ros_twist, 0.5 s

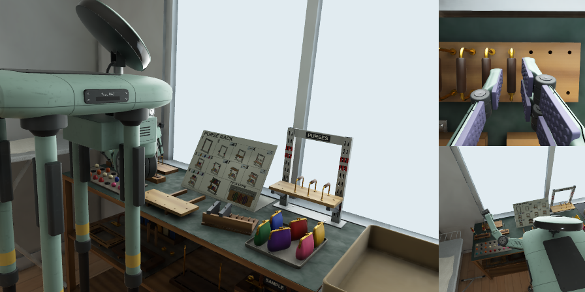R 755 473 882, 34 -1 -94, -1 -100 0, 21. Base. Camera -483 -876 1354, 78 58 -23, 61 -79 6

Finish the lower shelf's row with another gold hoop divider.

twist: {linear: {x: 0.003, y: 0.000, z: -0.060}, angular: {x: 0.00, y: 0.00, z: 0.00}}
gripper: {position: 0.021}
cmd_vel: {linear: {x: 0.000, y: 0.000}, angular: {z: 0.000}}
